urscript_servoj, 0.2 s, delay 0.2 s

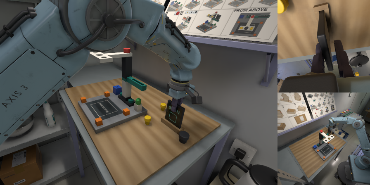R joints 51 44 18 74 -35 75 -102, 520 -400 105, 0 0 -100, 76 -65 0, 19. Torso joints 465. Camera 43 -358 392, 87 19 -44, 24 -97 5
servoj([0.8893, 0.7628, 0.3153, 1.2980, -0.6093, 1.3167, -1.7888])
rq_move(189)
set_torso([0.465])

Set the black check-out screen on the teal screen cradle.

servoj([0.8892, 0.7626, 0.3151, 1.3000, -0.6086, 1.3143, -1.7875])
rq_move(255)
